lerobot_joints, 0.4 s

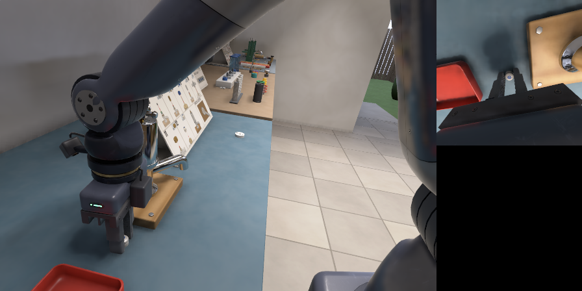R joints 21 38 96 0 47 -11, 453 -151 873, -1 0 -100, -17 -99 0, 21. Torso joints 488. Camera 353 172 1194, -10 -90 -42, -99 6 11
{"j1.pos": 21.0, "j2.pos": 37.8, "j3.pos": 95.8, "j4.pos": -0.1, "j5.pos": 46.7, "j6.pos": -11.0, "grip.pos": 19, "t1.pos": 488.3}

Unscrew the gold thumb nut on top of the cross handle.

{"j1.pos": 20.9, "j2.pos": 37.0, "j3.pos": 95.6, "j4.pos": -0.1, "j5.pos": 47.6, "j6.pos": -10.9, "grip.pos": 27, "t1.pos": 488.2}
